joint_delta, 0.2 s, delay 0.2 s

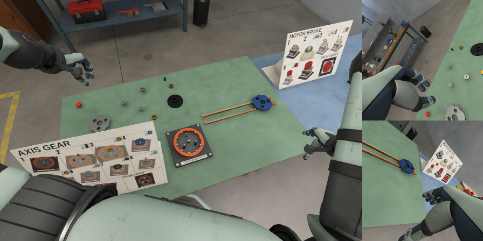R joints 122 -2 -53 127 -56 28 -19, 419 -379 173, 0 1 -100, 98 -17 0, 81, tips 13 -10 103, 18 89 104, 3 90 105, -11 90 102. L joints 167 79 42 125 83 3 -39, 419 382 337, 0 0 -100, -99 -17 0, 18, tips 12 -23 105, 20 -54 105, 5 -54 105, -8 -34 55. Torso joints 799. Base. Head 12 60. Camera 119 15 715, 49 10 -87, 21 -98 0

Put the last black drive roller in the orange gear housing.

R499499501498501500503500t500500500i500500500r500500500 L499499500498498500499501t500500500i500500500m500500500r500500500 B502499511 E500500
